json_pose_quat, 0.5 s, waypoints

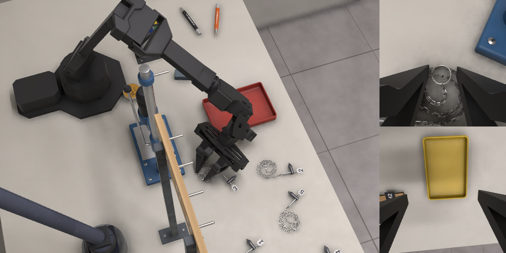R 393 -468 121, -4 5 -100, 2 100 5, 66. L 278 110 14, -58 -26 -77, -40 92 -1, 26. Camera 115 -430 1280, 12 47 -88, 95 -30 -3
{"right": {"position": [0.393, -0.468, 0.121], "rotation": [0.021, -0.009, -0.999, -0.024], "gripper": 0.066}, "left": {"position": [0.278, 0.110, 0.014], "rotation": [0.328, 0.191, -0.922, 0.073], "gripper": 0.026}}

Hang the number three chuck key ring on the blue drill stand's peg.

{"left": {"position": [0.276, 0.110, 0.015], "rotation": [0.333, 0.191, -0.920, 0.072]}}
